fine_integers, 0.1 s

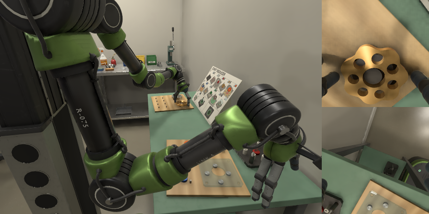R 515 -280 172, 17 -3 -98, -91 -38 -15, 126, tips 0 -75 146, 12 74 147, -12 74 147. L 512 586 31, 0 0 -100, 59 -81 0, 105, tips 0 57 146, 12 -75 146, -12 -56 146. Base. Camera 191 -540 515, 13 90 -41, 99 -16 -3
51452,-27983,17166,-25358,17093,-2412,12610,0,-7489,14557,1151,7370,14671,-1152,7369,14672,51229,58617,3077,-29823,-9723,-23,10527,0,5681,14572,1152,-7546,14592,-1151,-5566,14614,0,0,0

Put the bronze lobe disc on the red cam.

51447,-27978,17166,-25361,17095,-2412,12610,0,-7483,14560,1152,7360,14675,-1151,7360,14675,51460,58625,3151,-29787,-9857,-1,10498,0,5654,14576,1151,-7585,14576,-1152,-5532,14618,1,2,-1
